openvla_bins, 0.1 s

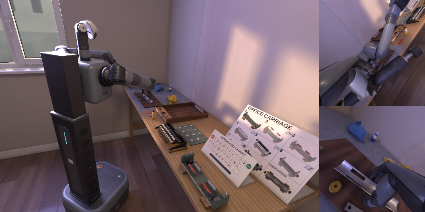R -137 -88 1661, -4 91 40, 88 -15 45, 49, tips 16 14 124, 26 79 125, 6 80 124, -13 40 67. L -377 -276 1545, -5 91 42, -100 -3 -5, 30, tips 16 -25 123, 26 -72 125, 6 -72 125, -14 -43 56. Base. Camera 630, 5 -91 -41

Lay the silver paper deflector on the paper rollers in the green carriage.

128 128 128 128 128 128 131 128 128 128 128 128 128 128 128 128 128 128 128 128 128 128 128 128 128 41 128 128 128 128 128 128 128 128 128 128 128 128 128 128 128
